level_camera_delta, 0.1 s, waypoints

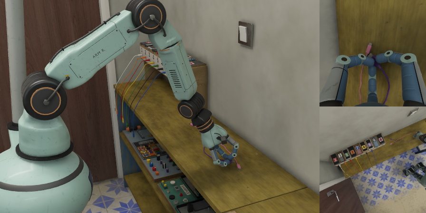R 218 674 1130, 53 84 -8, -83 54 13, 8, tips 0 -5 130, 15 7 132, -13 6 132. Base. Camera 1460, -2 37 93, 100 5 0

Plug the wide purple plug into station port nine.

R507501498500501500492t500500499i494499497m505499497 B500500500
